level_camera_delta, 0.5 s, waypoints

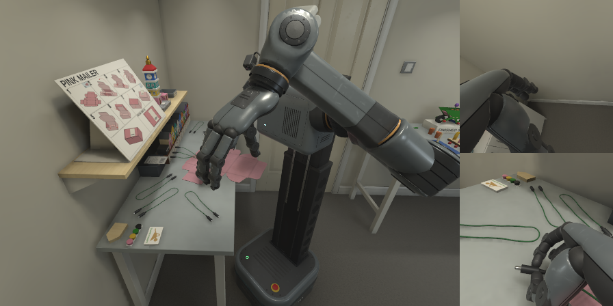R -116 707 917, 21 89 -42, -95 8 -30, 0, tips 17 34 107, 25 55 109, 6 44 65, -13 42 58. L 3 220 342, 0 100 0, 79 0 61, 96, tips 17 13 122, 29 -106 123, 6 -107 125, -18 -107 121. Base. Camera 743, 0 51 86, 100 0 0

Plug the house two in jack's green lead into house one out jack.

R472498571501542498501t502508497i499491495m500501499r500500500 L500500500 B500500500
